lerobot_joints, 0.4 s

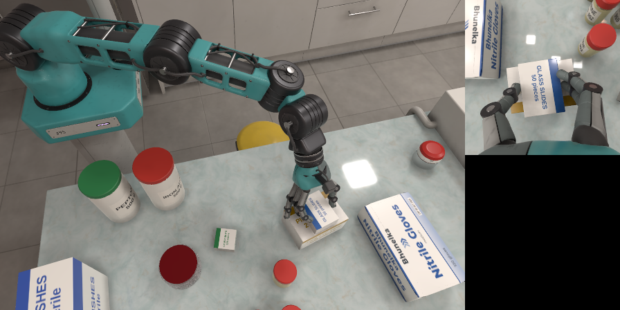R joints -61 80 30 36 42 112, 511 581 94, 54 8 -84, 14 -99 0, 59, tips 0 -40 121, 19 27 122, 0 34 124, -19 66 122. Camera 753 363 764, -54 8 -84, 21 98 -5
{"j1.pos": -60.6, "j2.pos": 79.9, "j3.pos": 30.0, "j4.pos": 35.5, "j5.pos": 42.5, "j6.pos": 111.7, "grip.pos": 56, "thumb_x.pos": 0.0, "thumb_y.pos": -39.9, "thumb_z.pos": 121.4, "index_x.pos": 19.3, "index_y.pos": 27.3, "index_z.pos": 121.9, "middle_x.pos": 0.0, "middle_y.pos": 34.2, "middle_z.pos": 123.6, "ring_x.pos": -19.3, "ring_y.pos": 65.8, "ring_z.pos": 121.8}

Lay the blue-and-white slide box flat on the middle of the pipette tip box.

{"j1.pos": -59.2, "j2.pos": 67.8, "j3.pos": 51.1, "j4.pos": 33.3, "j5.pos": 35.6, "j6.pos": 119.5, "grip.pos": 73, "thumb_x.pos": 0.0, "thumb_y.pos": -47.9, "thumb_z.pos": 121.5, "index_x.pos": 19.3, "index_y.pos": 42.2, "index_z.pos": 122.9, "middle_x.pos": 0.0, "middle_y.pos": 43.2, "middle_z.pos": 123.6, "ring_x.pos": -19.3, "ring_y.pos": 81.7, "ring_z.pos": 112.7}
